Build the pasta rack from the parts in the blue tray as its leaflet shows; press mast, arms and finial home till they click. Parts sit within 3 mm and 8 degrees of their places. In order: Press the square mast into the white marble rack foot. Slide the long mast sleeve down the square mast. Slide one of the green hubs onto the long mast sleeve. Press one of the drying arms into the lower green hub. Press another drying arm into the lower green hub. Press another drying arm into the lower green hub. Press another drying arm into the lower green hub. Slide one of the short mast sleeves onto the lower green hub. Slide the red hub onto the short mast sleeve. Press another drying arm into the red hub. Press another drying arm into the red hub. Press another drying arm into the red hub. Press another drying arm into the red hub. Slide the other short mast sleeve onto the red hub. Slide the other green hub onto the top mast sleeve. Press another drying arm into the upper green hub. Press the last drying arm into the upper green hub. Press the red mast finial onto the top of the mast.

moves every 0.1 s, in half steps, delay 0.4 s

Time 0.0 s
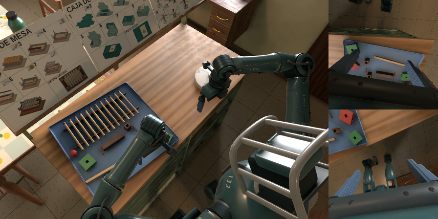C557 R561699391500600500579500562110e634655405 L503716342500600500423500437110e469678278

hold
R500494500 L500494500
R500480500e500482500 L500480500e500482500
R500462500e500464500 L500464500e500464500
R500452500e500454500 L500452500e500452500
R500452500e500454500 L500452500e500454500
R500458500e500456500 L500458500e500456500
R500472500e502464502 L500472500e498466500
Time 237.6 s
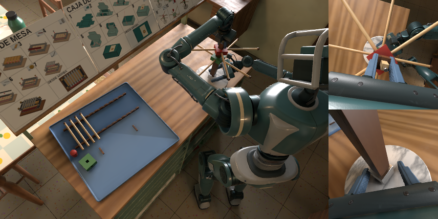C557 R585765485415553494493500600067e691728446 L586706486522594526576500435025e519678427

hold
hold
L497504505
hold
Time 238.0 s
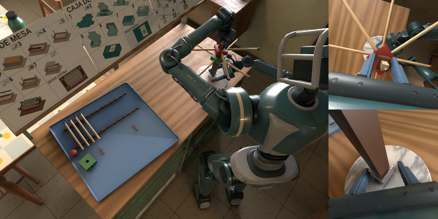C557 R584765485415553494493500600067e691728446 L586706486522594525576499435038e519678428

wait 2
L494488501
L489468496
L482442488
L475432481500502500500
L462448474502506498500
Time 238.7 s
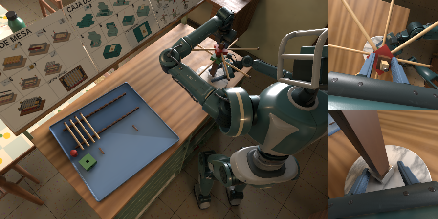C557 R585765485415553494493500600067e691728446 L586706486522594526576500435038e519678428

L447480467502512498534
L427516457505520495500
L413540448507526493500
L402554442510526492500e423538373
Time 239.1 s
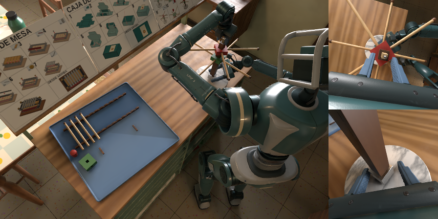C557 R585765485415553494493500600067e691728446 L583695482523594526576500435038e518673426

L400556439508524491500e434528360
L399556435506518491500
L399554433506510491500
L400552431504500493500
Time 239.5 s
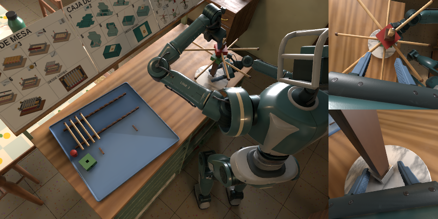C557 R585765485415553494493500600067e691728446 L572694474527592527569501427057e506677411

L398550431501492494500
L398548429499482496500
L398546427498474498500e524476368
L399546425498470498500
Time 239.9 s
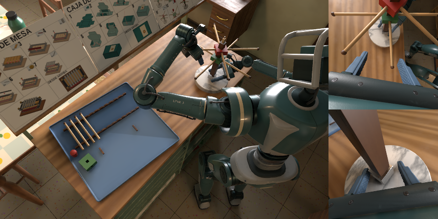C557 R585765485415553494493500600067e691728446 L549706458537588529557503418072e495682381

L397546424497468495500
L397546424497468495500
L397546424499468496500e545490419
L399546425498468498500e542498431
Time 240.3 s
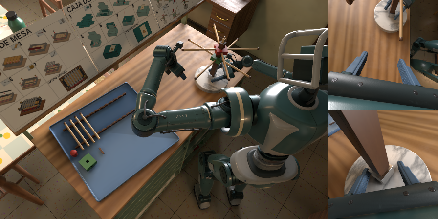C557 R585765485415553494493500600067e691728446 L529716442537587534566502425072e497677351

L398546427498468498500
L397546424498468498500
L397544424499466496500
L398542420498462498500e527508467
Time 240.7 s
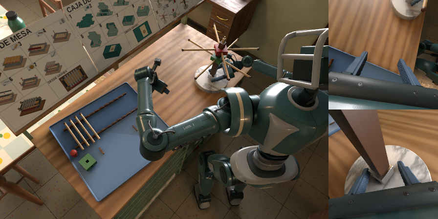C557 R585765485415553494493500600067e691728446 L508724425531586541581499441072e506673331

L396538420500456498500e524514470
L396536418500452500500e524514472
L399534415502448500500
L399532413502444502500
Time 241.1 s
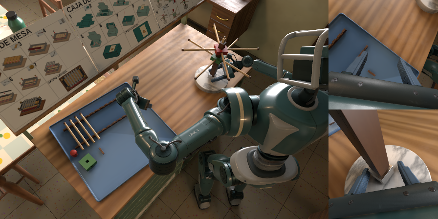C557 R585765485415553494493500600067e691728446 L490732411524585547591497459072e513673321

L398530410502440502500
L396528406501436504500
L399526404501432504500
L401524403499432504500e505504497
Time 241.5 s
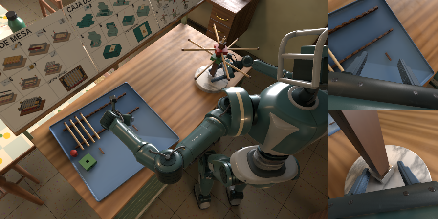C557 R585765485415553494493500600067e691728446 L466740390506584554600496495072e518676315

L402524407499434504500e495506505
L420530423499446506500e488508510
L440538443499458504500e483514513
L464544468498474502500e487520512
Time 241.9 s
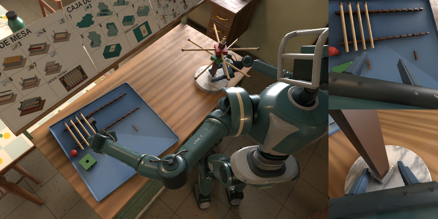C557 R584765485415553494493500600067e691728446 L448745373484583553594497533072e520677313

L482540490498488502500
L493526503
hold
hold
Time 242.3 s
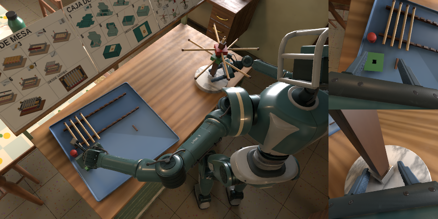C557 R585765485415553494493500600067e691728446 L429752352460582541570499571072e519680314

L499502504
L499504504
L500516502
L502528500500498500500
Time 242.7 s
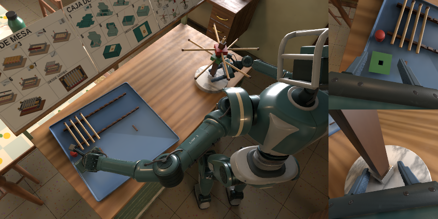C557 R585765485415553494493500600067e691728446 L427757350457582538566500575072e517683316

L502538498
L502542498
L500538500
L499532504
L497518504
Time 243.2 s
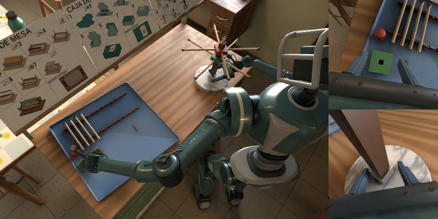C557 R585765485415553494493500600067e691728446 L428760350457582538566500575072e517684316

hold
hold
L500502502500500500460
L499502504500500500460
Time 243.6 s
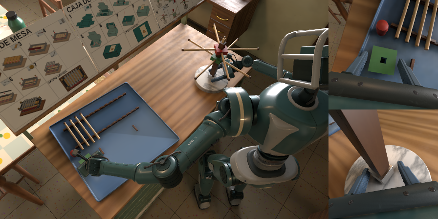C557 R585765485415553494493500600067e691728446 L428768349457582538566500575072e517689317

L499502504498500500460
L499502504498500500460
L499502504500500500490
L498502502500500500490
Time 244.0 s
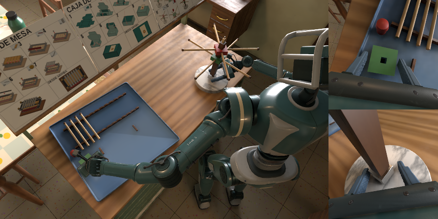C557 R585765485415553494493500600067e691728446 L428769350457582538566500575068e517690317

L498502502498500500490
hold
L499502504
hold
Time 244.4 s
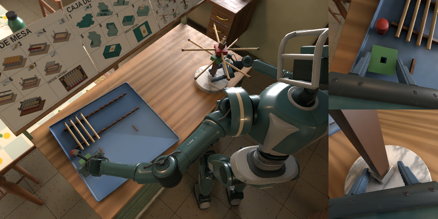C557 R585765485415553494493500600067e691728446 L428769350457582538566500575057e517690317

hold
hold
hold
L500502502
hold
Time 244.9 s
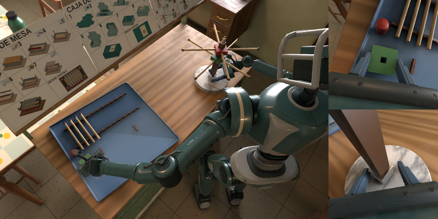C557 R585765485415553494493500600067e691728446 L428768349457582537566500575057e517689317

hold
L498502502500500500500
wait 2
L499484504
L501464504
L506438509496504497500
L515422517495508493500
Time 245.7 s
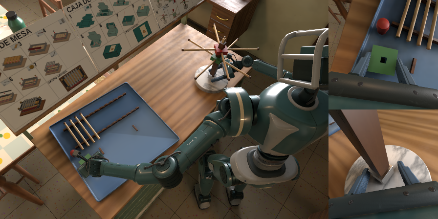C557 R585765485415553494493500600067e691728446 L428769349457582538566500575057e517690317

L536424536488520487500
L558438554481534482500
L581454573472546476500e492430521
L596464582468552475500e488436528
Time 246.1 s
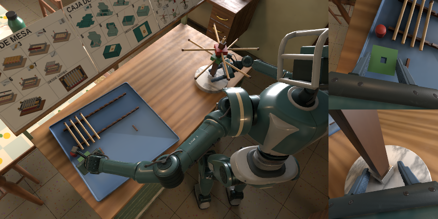C557 R584765485415553494493500600067e691728446 L429759350458583537567501574057e518684315

L601468587467554479500e490440531
L600466589472554486500e493450527
L600464591481552492500
L598462591493548496500
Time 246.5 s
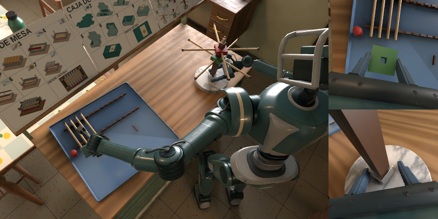C557 R585765485415553494493500600067e691728446 L442746361478592532583501555057e517668317

L598460591503544496500
L598458593513540498500
L599458595517538497500
L599456595519538498500e499516494
